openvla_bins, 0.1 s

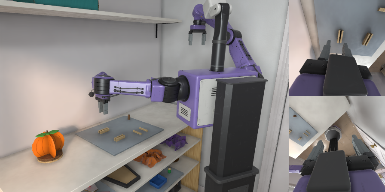R 367 -369 1488, 0 96 27, 94 -9 32, 94. L -262 98 1354, -1 96 26, 69 19 -70, 40. Base. Camera 599, 0 -96 -27

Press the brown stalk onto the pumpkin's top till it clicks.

128 128 128 128 128 128 255 140 127 142 128 128 128 108 128 128 128
